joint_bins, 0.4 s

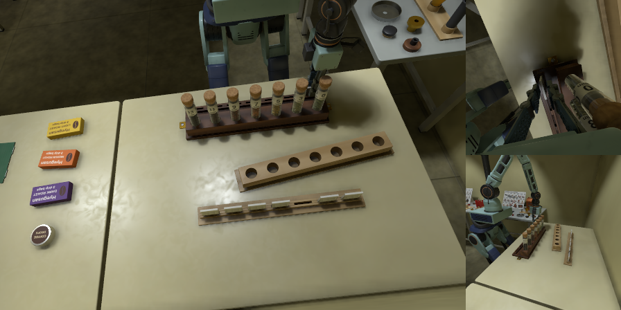R joints -16 31 15 131 -22 20 -40, 338 171 61, 0 0 -100, 100 -1 0, 19. Torso joints 343. Base. Camera 868 -79 728, -44 -3 -90, 10 99 -8

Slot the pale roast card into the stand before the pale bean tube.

153 96 154 126 150 163 104 45 128 128 128 128
